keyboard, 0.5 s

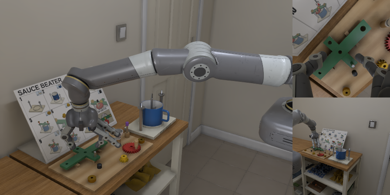R -218 598 978, 0 98 21, 99 -2 13, 71, tips 0 -48 176, 30 125 157, 0 46 178, -30 124 157. Camera 669, 1 38 93, 100 -3 0

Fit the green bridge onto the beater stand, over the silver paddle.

> a2 f30 w3 x1 thumb 0 3 0 middle 0 -2 0
